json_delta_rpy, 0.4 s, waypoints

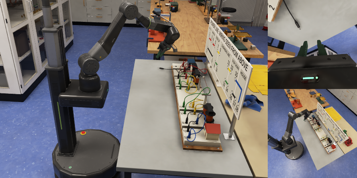R 537 317 138, -38 29 -88, -63 -77 2, 30. Base. Camera 452 -1514 854, -5 87 -49, 100 7 2

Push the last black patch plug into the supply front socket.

{"arm": {"position": {"x": 32.7, "y": 56.9, "z": -90.8}, "rotation": {"roll": 5.5, "pitch": 4.8, "yaw": 7.6}}, "base": {"forward": 0.0, "left": -0.2, "turn_left": 0.0}}
